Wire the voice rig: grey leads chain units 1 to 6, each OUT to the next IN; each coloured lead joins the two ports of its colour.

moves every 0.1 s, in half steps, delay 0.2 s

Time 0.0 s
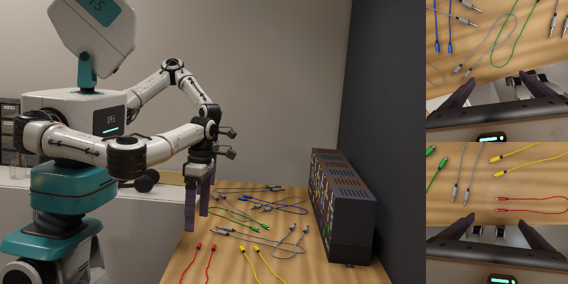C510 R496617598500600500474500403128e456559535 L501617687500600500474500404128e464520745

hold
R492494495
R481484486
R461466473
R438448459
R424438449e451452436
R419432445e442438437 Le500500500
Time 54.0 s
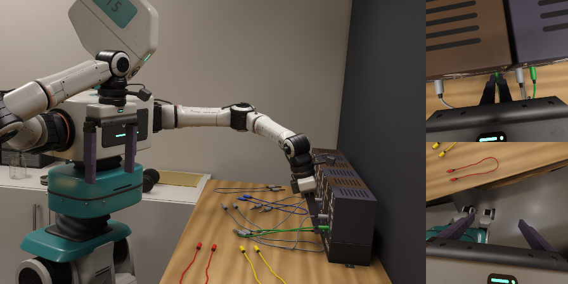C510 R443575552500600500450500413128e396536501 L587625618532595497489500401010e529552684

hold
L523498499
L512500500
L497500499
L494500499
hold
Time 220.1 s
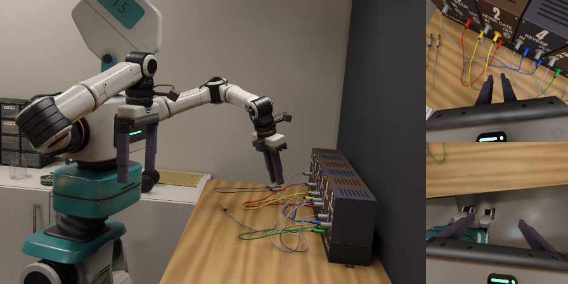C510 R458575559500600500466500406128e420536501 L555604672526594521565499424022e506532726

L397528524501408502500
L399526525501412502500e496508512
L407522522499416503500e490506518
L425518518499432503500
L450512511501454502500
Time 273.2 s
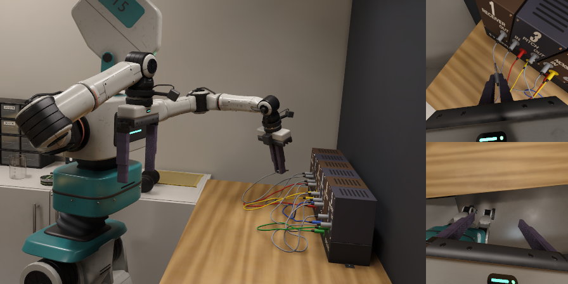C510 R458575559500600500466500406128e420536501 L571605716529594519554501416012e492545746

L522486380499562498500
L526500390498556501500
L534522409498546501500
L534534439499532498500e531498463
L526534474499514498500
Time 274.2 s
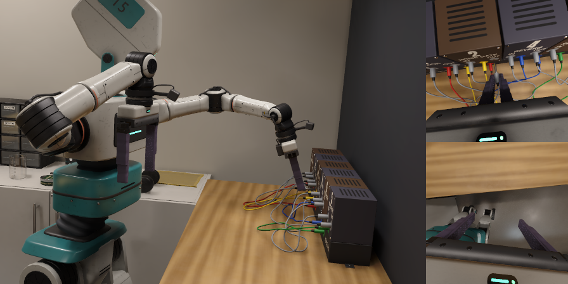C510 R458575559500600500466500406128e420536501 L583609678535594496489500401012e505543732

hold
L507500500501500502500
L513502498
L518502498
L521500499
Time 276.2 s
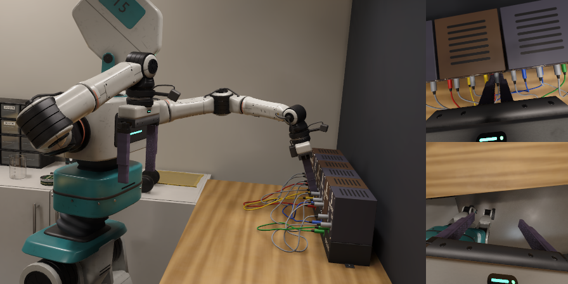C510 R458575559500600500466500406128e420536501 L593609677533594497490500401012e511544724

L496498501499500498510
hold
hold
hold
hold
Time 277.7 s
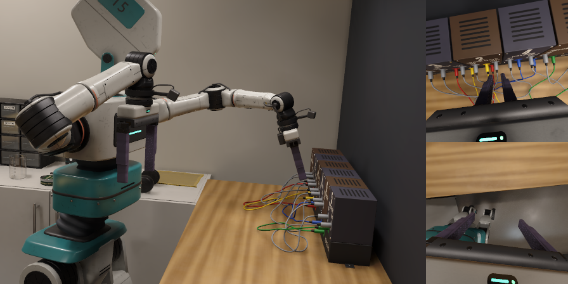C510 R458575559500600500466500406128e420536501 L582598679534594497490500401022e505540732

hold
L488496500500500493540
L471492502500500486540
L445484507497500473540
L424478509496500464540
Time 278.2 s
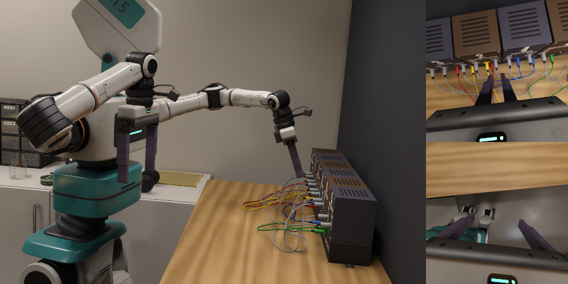C510 R458575559500600500466500406128e420536501 L579597679539592497490501401022e502541736

L416474507495500460540
L424476504495502463540
L444484503497502473540
L466492503499500484540
L484498501501500494540
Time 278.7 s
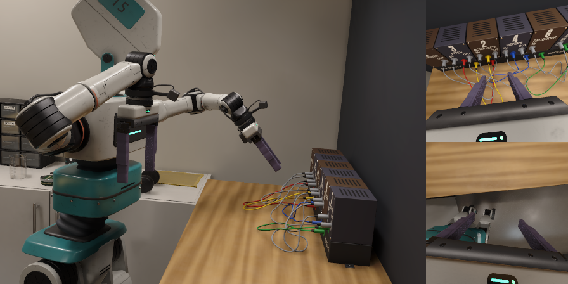C510 R458575559500600500466500406128e420536501 L559591681567574493489500401066e483549754

L496500501500500500522
hold
hold
hold
hold
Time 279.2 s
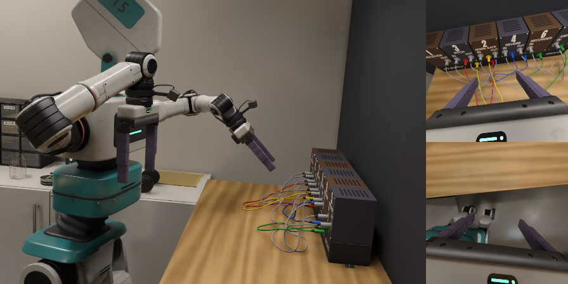C510 R458575559500600500466500406128e420536501 L557590681569572493490500401109e481550755

hold
hold
hold
hold
hold
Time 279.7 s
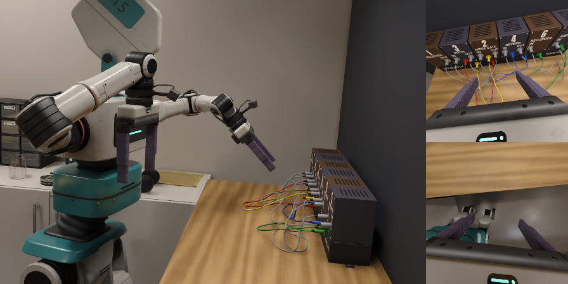C510 R458575559500600500466500406128e420536501 L557590681569572493490500401109e482550755

hold
hold
hold
hold
hold
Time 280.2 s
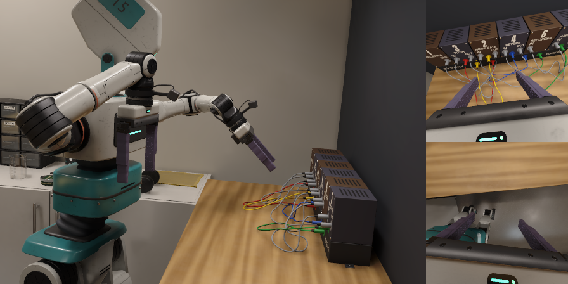C510 R458575559500600500466500406128e420536501 L557590681569572493490500401109e482550755

done
